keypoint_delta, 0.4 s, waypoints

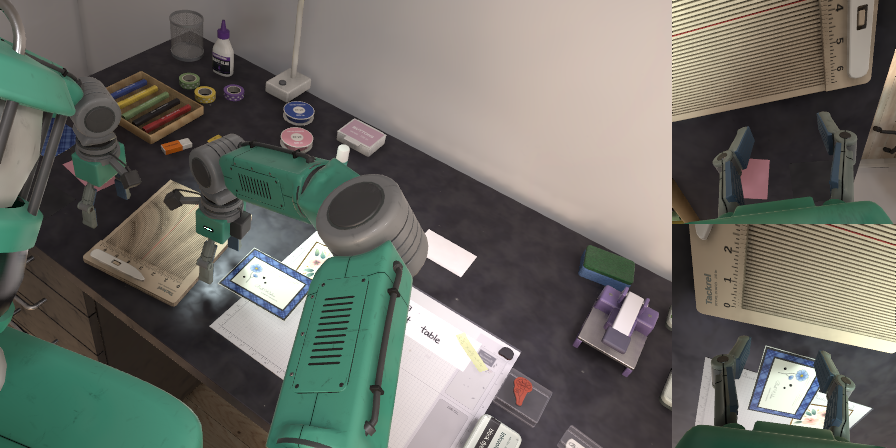R -88 829 731, 0 100 0, 43 0 90, 76. L -305 829 834, 0 100 0, -43 0 -90, 76. Camera 862, 10 70 71, 99 -14 0

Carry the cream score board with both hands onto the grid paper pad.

R501520500 L505519498500501501500499501
